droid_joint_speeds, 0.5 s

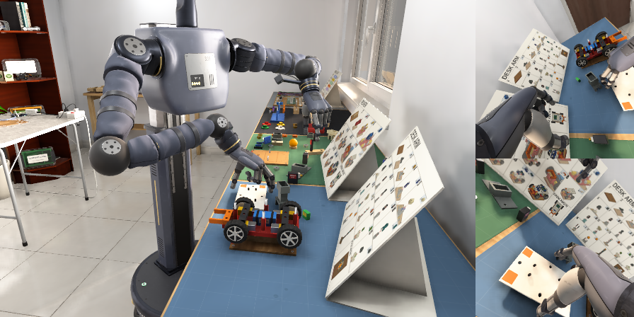R joints 41 34 -80 128 18 -73 51, 363 -11 799, 0 0 -100, 79 61 0, 96, tips 15 -12 123, 24 106 124, 6 107 126, -10 40 66, -21 39 60. L joints 63 71 -69 135 58 -62 38, 430 200 943, 1 0 -100, -87 50 0, 46, tips 15 -5 124, 15 -88 125, 6 -44 74, -10 -40 66, -22 -39 60. Torso joints 679. Base. Camera 996 -687 1216, -68 66 -33, 70 72 0

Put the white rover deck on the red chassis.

[-0.09, 0.00, -0.05, -0.12, -0.10, 0.15, -0.02, 0.00, 0.000, 0.000, 0.000, 0.000, 0.000, 0.000, 0.000, 0.000, 0.000, 0.000, 0.000, 0.000, 0.000, 0.000, 0.000, 0.00, 0.00, 0.00, 0.00, 0.00, 0.00, 0.00, 0.52, 0.000, 0.000, 0.000, 0.000, 0.000, 0.000, 0.000, 0.000, 0.000, 0.000, 0.000, 0.000, 0.000, 0.000, 0.000, 0.000, 0.000, 0.000, 0.000]
